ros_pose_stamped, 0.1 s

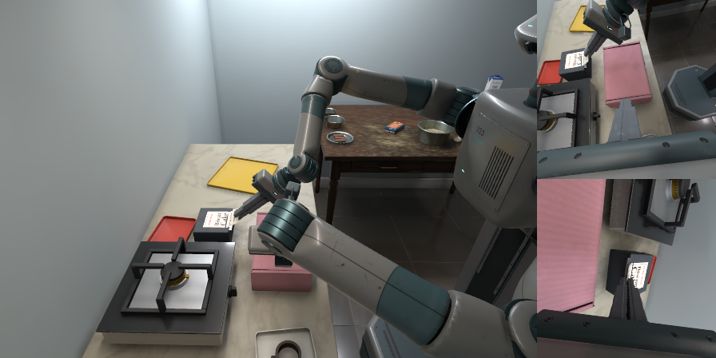R 798 -97 97, 75 -8 -66, 66 -6 75, 2. L 694 174 200, -4 -58 -82, -99 11 -3, 0. Base. Camera 754 683 740, -5 -83 -55, -100 7 -1
right_pose: {position: {x: 0.7982, y: -0.0975, z: 0.0968}, orientation: {x: 0.676, y: 0.611, z: 0.274, w: 0.306}}
right_gripper: {position: 0.0020}
left_pose: {position: {x: 0.6936, y: 0.1743, z: 0.2004}, orientation: {x: 0.631, y: -0.714, z: 0.211, w: 0.218}}
left_gripper: {position: 0.0000}
base: {forward: 0.0000, left: 0.0000, turn_left: 0.000}

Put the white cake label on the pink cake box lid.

right_pose: {position: {x: 0.7907, y: -0.0965, z: 0.1316}, orientation: {x: 0.678, y: 0.613, z: 0.271, w: 0.301}}
right_gripper: {position: 0.0033}
left_pose: {position: {x: 0.6937, y: 0.1741, z: 0.2005}, orientation: {x: 0.631, y: -0.714, z: 0.211, w: 0.218}}
left_gripper: {position: 0.0016}
base: {forward: -0.0001, left: -0.0001, turn_left: 0.000}
